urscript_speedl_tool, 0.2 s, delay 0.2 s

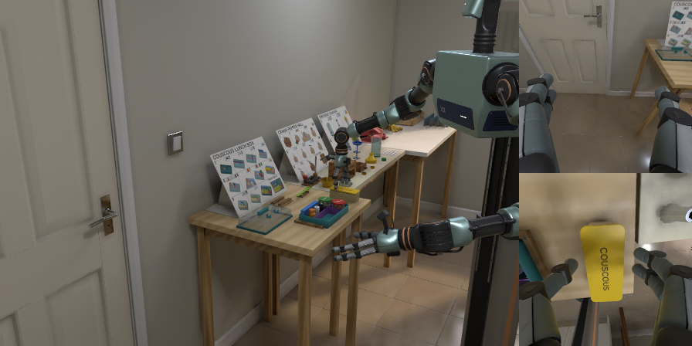R 379 735 2157, 1 100 2, 59 -2 81, 72, tips 0 -45 146, 12 44 147, -12 43 146. L 238 579 1184, -81 32 49, 52 4 85, 126, tips 0 75 145, 12 -74 147, -12 -74 147. Base. Camera 1661, 0 30 95, 100 1 0

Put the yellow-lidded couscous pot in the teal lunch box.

speedl(in_tool([-0.001, 0.000, 0.019, 0.00, 0.00, 0.00]), a=5) # right
rq_move(110) # right
set_thumb([0.000, 0.000, 0.000]) # right
set_index([0.000, 0.000, 0.000]) # right
set_middle([0.000, 0.000, 0.000]) # right
speedl(in_tool([0.000, 0.000, 0.000, 0.00, 0.00, 0.00]), a=5) # left
rq_move(0) # left
set_thumb([0.000, 0.000, 0.000]) # left
set_index([0.000, 0.000, 0.000]) # left
set_middle([0.000, 0.000, 0.000]) # left
set_base([0.000, 0.000, 0.00])
